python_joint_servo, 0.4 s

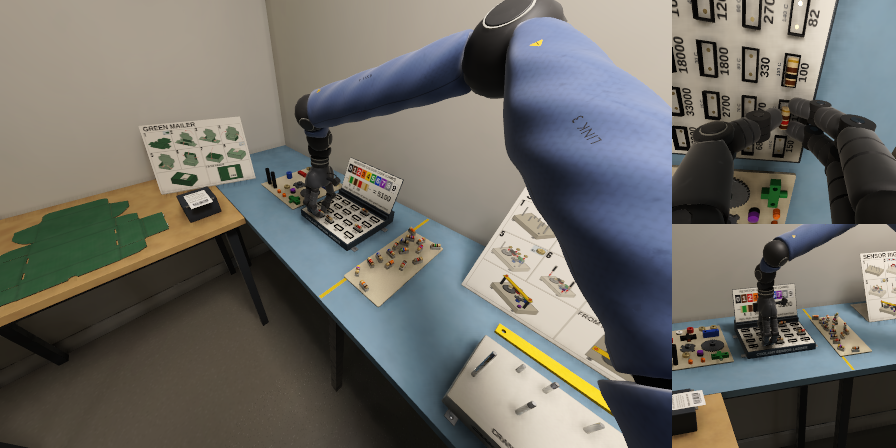R joints 115 -3 -121 76 -64 34 26, 822 181 54, -4 2 -100, -81 59 4, 3, tips 0 -13 175, 15 14 177, -15 12 177. Torso joints 534. Camera 138 11 542, 77 13 -62, 16 -99 0
arm.servo_j([2.002, -0.057, -2.105, 1.326, -1.111, 0.585, 0.455])
arm.gripper.move(0.003)
arm.move_thumb(0.000, -0.013, 0.175)
arm.move_index(0.015, 0.014, 0.177)
arm.move_middle(-0.015, 0.012, 0.177)
torso.move(0.534)

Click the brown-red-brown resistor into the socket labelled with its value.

arm.servo_j([2.002, -0.065, -2.121, 1.323, -1.097, 0.594, 0.459])
arm.gripper.move(0.000)
arm.move_thumb(0.000, 0.008, 0.165)
arm.move_index(0.015, -0.004, 0.169)
arm.move_middle(-0.015, -0.006, 0.170)
torso.move(0.531)
